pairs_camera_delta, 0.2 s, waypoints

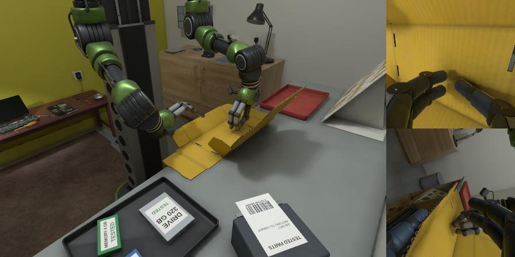R -22 -35 762, 64 -19 75, 29 -84 -47, 55, tips 0 -40 146, 12 32 146, -12 32 146. L 157 -9 801, -31 94 15, 63 9 78, 10, tips 0 14 145, 12 -13 146, -12 -13 146. Base. Camera 435, -3 -86 -52

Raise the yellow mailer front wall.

R: position x=+16 y=-7 z=-19 rotation rx=-5.7 ry=+1.5 rz=-1.2 grip=-18 thumb thumb_x=+0 thumb_y=+10 thumb_z=+0 index index_x=+0 index_y=+0 index_z=+0 middle middle_x=+0 middle_y=+0 middle_z=+0 | L: position x=-5 y=+11 z=+7 rotation rx=-0.1 ry=-0.3 rz=+0.6 grip=+21 thumb thumb_x=+0 thumb_y=+20 thumb_z=+5 index index_x=+0 index_y=+0 index_z=+0 middle middle_x=+0 middle_y=+0 middle_z=+0 | base forward=+0 left=+0 turn_left=+0.0
